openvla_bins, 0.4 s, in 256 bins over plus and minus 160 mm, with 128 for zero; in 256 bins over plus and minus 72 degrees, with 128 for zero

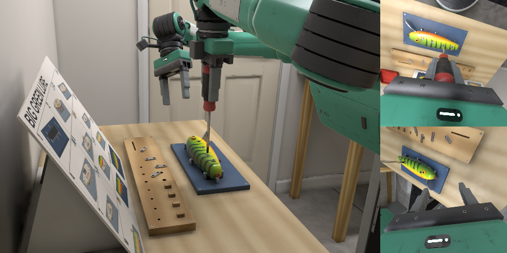R -39 -80 1027, 11 98 -15, -70 18 69, 70. L 43 -71 805, -3 94 34, 34 33 -88, 29. Base. Camera 387, 3 -94 -34

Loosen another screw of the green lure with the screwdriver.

128 128 128 128 128 128 161 128 128 129 127 193 151 43 128 128 128
